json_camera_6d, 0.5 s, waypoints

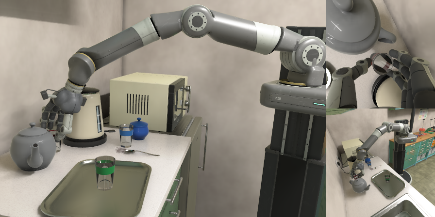R -392 82 1092, -46 85 27, -56 -51 65, 52, tips 0 -35 175, 30 30 177, 0 41 178, -30 26 176. Camera 425, 5 -97 -22
{"arm": {"position": [-0.392, 0.082, 1.092], "rotation": [-0.690, -0.143, -0.710, -0.561, -0.514, 0.649], "gripper": 0.052, "thumb": [0.000, -0.035, 0.175], "index": [0.030, 0.030, 0.177], "middle": [0.000, 0.041, 0.178], "ring": [-0.030, 0.026, 0.176]}}

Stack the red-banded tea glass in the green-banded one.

{"arm": {"position": [-0.383, 0.025, 1.076], "rotation": [-0.684, -0.142, -0.716, -0.568, -0.513, 0.644], "gripper": 0.037, "thumb": [0.000, -0.016, 0.170], "index": [0.030, 0.022, 0.175], "middle": [0.000, 0.019, 0.174], "ring": [-0.030, 0.023, 0.176]}}
